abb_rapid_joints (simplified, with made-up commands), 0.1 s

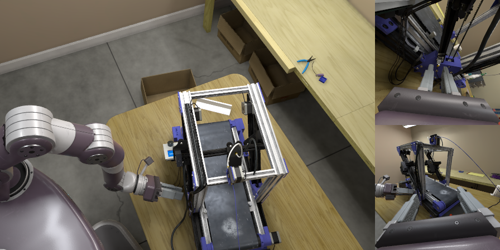R joints 94 52 56 102 -106 -77 139, 263 -293 223, 96 27 -7, 28 -94 22, 94. L joints -26 56 69 61 -22 -78 -135, 425 -79 100, 63 -71 -31, -36 -62 69, 22. Torso joints 729. Camera 205 -322 1173, 35 35 -87, 75 -67 3
T_ROB_R: MoveAbsJ [94.3,51.7,55.7,102.2,-105.5,-76.9,138.9], v10, fine, tool0;
T_ROB_R: g_MoveTo 94.0;
T_ROB_L: MoveAbsJ [-25.8,56.4,68.6,61.2,-21.8,-77.7,-135.5], v10, fine, tool0;
T_ROB_L: g_MoveTo 22.0;
Set_torso [728.9];

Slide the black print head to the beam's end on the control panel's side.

T_ROB_L: MoveAbsJ [-26.4,47.3,70.3,69.9,-20.6,-71.2,-136.4], v400, fine, tool0;
